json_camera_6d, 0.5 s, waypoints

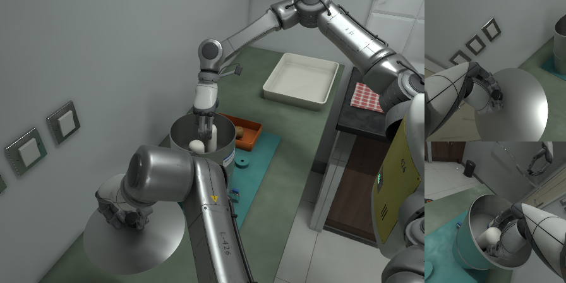R -10 -39 1075, 0 75 66, -23 64 -73, 41, tips 14 22 134, 26 80 135, 6 79 135, -11 45 61. L -159 153 674, -1 76 65, 83 37 -42, 22, tips 15 -30 134, 25 -68 135, 6 -68 135, -11 -63 131. Base. Camera 1775, 1 -76 -65
{"right": {"position": [-0.010, -0.039, 1.075], "rotation": [0.974, 0.152, -0.168, -0.226, 0.644, -0.731], "gripper": 0.041, "thumb": [0.014, 0.022, 0.134], "index": [0.026, 0.080, 0.135], "middle": [0.006, 0.079, 0.135], "ring": [-0.011, 0.045, 0.061]}, "left": {"position": [-0.159, 0.153, 0.674], "rotation": [0.555, -0.539, 0.633, 0.832, 0.366, -0.418], "gripper": 0.022, "thumb": [0.015, -0.030, 0.134], "index": [0.025, -0.068, 0.135], "middle": [0.006, -0.068, 0.135], "ring": [-0.011, -0.063, 0.131]}, "base": [0.000, 0.000, 0.000]}

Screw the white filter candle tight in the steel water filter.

{"right": {"position": [-0.010, -0.038, 1.075], "rotation": [0.826, 0.371, -0.423, -0.563, 0.538, -0.628], "gripper": 0.043, "thumb": [0.014, 0.021, 0.134], "index": [0.026, 0.081, 0.135], "middle": [0.006, 0.080, 0.135], "ring": [-0.011, 0.045, 0.061]}, "left": {"position": [-0.159, 0.152, 0.674], "rotation": [0.555, -0.540, 0.633, 0.832, 0.366, -0.418], "gripper": 0.007, "thumb": [0.009, -0.048, 0.129], "index": [0.023, -0.057, 0.132], "middle": [0.006, -0.062, 0.133], "ring": [-0.011, -0.064, 0.131]}, "base": [0.000, 0.000, 0.000]}
